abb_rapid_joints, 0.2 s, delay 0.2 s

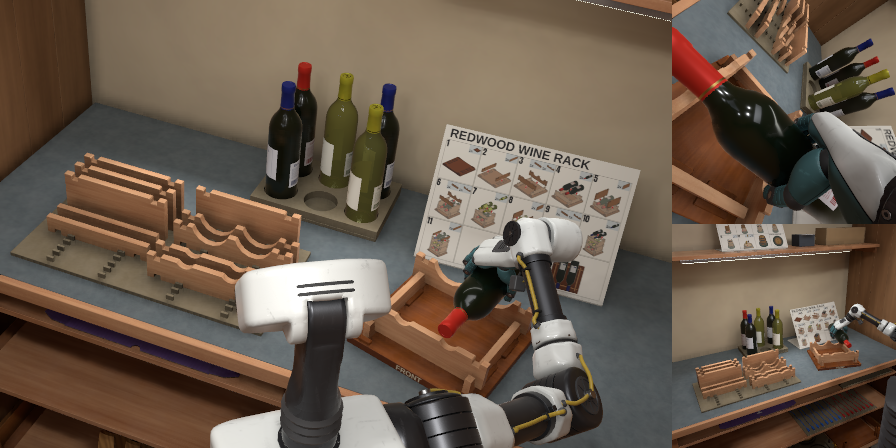R joints 31 59 79 71 -77 -49, 513 -571 142, 15 -21 -97, 81 59 0, 60, tips 16 7 124, 21 81 125, 5 82 126, -12 85 121, -27 89 109. Torso joints 326. Base. Camera -573 253 1262, 73 -32 -61, -34 -94 10
MoveAbsJ [30.9,58.7,79.2,71.5,-76.5,-49.5], vmax, fine, tool0;
g_MoveTo 60.0;
Set_thumb [15.6,6.7,123.7];
Set_index [21.1,81.1,125.0];
Set_middle [4.5,82.5,125.8];
Set_ring [-12.2,85.1,121.4];
Set_little [-27.1,88.8,109.2];
Set_torso [326.2];
Set_base [0.0,0.0,0.0];

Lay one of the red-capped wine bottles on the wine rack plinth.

MoveAbsJ [28.8,57.0,77.5,70.9,-73.8,-51.4], vmax, fine, tool0;
g_MoveTo 44.7;
Set_thumb [14.2,47.6,115.7];
Set_index [20.5,58.6,121.6];
Set_middle [4.1,68.4,122.2];
Set_ring [-12.2,80.0,120.7];
Set_little [-26.0,87.6,109.4];
